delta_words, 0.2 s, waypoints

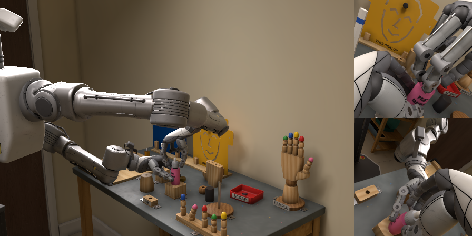R -18 572 1531, 0 100 1, -90 -1 44, 34, tips 14 25 134, 26 76 135, 7 76 135, -11 44 71. L -21 628 1542, 75 42 -51, -56 0 -83, 24, tips 15 -29 134, 19 -69 135, 6 -69 135, -11 -47 60. Base. Camera 1521, 0 25 97, 100 2 0

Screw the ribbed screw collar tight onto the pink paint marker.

R left 1 up 2 away 3 tipnear 1 ccw 27 open 1t500499500i500500500r500500500 L near 1 tipaway 0 close 15t512453476i502522491m499520491r500500500 B500500500
